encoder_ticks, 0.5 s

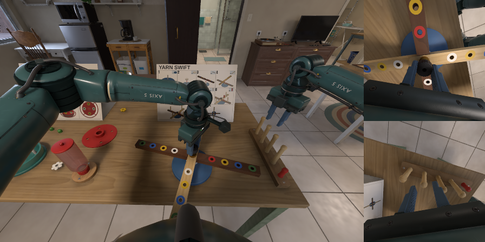R joints 86 49 -78 74 -95 97 -97, 548 -348 1010, 1 1 -100, -86 -51 -1, 36. L joints 99 10 -102 92 -82 80 136, 423 -25 973, 0 0 -100, -82 57 0, 31. Torso joints 415. Base. Camera 114 3 1353, 77 3 -64, 4 -100 0
3028,2611,1156,2891,969,3150,950,36,3169,2162,892,3098,1117,2956,3592,31,415,0,0,2048

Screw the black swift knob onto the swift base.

3027,2610,1156,2888,969,3150,948,36,3156,2158,882,3094,1104,2944,3592,0,415,0,0,2048
